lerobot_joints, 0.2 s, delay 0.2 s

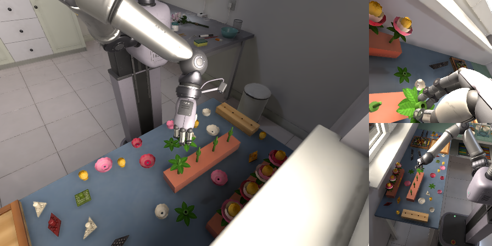R joints 140 31 33 114 -94 -70 120, 497 -185 165, 0 0 -100, 60 -80 0, 8, tips 12 25 105, 20 46 106, 5 46 105, -8 34 53. Torso joints 703. Base. Camera 723 -423 549, -51 50 -70, 66 75 6
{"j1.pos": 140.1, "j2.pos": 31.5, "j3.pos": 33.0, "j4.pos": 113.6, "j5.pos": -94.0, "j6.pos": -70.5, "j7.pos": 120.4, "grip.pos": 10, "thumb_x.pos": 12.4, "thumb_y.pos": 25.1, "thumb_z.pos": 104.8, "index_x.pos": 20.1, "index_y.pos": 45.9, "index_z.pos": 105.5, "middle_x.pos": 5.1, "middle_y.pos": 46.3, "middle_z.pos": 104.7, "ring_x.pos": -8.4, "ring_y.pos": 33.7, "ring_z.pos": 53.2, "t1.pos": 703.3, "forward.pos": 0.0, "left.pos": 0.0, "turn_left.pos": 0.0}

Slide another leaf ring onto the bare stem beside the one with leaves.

{"j1.pos": 132.9, "j2.pos": 25.3, "j3.pos": 36.6, "j4.pos": 108.5, "j5.pos": -95.3, "j6.pos": -68.3, "j7.pos": 121.7, "grip.pos": 0, "thumb_x.pos": 12.7, "thumb_y.pos": 28.0, "thumb_z.pos": 104.2, "index_x.pos": 19.5, "index_y.pos": 43.5, "index_z.pos": 104.7, "middle_x.pos": 5.1, "middle_y.pos": 45.7, "middle_z.pos": 104.4, "ring_x.pos": -8.4, "ring_y.pos": 33.7, "ring_z.pos": 53.1, "t1.pos": 703.8, "forward.pos": 0.0, "left.pos": 0.0, "turn_left.pos": 0.0}
